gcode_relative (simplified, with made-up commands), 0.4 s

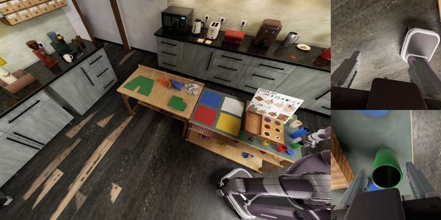R 157 -494 88, 0 0 -100, -82 -57 0, 76. L 261 485 337, 0 0 -100, 0 -100 0, 94. Base. Camera 392 813 1286, 51 -25 -82, -47 -88 -3

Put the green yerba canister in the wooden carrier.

T1 G91 G1 X-0.3 Y0.4 Z-17.3
